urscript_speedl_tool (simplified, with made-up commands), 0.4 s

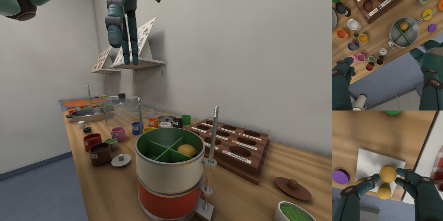R 667 183 -523, -6 100 2, 86 6 -51, 32, tips 0 -25 145, 12 26 146, -12 23 146. L -84 -58 253, -1 100 0, 16 0 -99, 126, tips 0 82 142, 12 -81 143, -12 -81 142. Base. Head 46 14. Camera 228, 0 25 97, 100 0 0

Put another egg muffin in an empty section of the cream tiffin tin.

right: speedl(in_tool([0.042, -0.102, -0.066, -0.01, -0.01, -0.09]), a=5)
right: rq_move(199)
right: set_thumb([0.000, 0.000, 0.000])
right: set_index([0.000, 0.000, 0.000])
right: set_middle([0.000, 0.000, 0.000])
left: speedl(in_tool([0.000, 0.000, 0.000, 0.00, 0.00, 0.00]), a=5)
left: rq_move(0)
left: set_thumb([0.000, 0.000, 0.000])
left: set_index([0.000, 0.000, 0.000])
left: set_middle([0.000, 0.000, 0.000])
set_base([0.000, 0.000, 0.000])
set_head([0.00, 0.00])
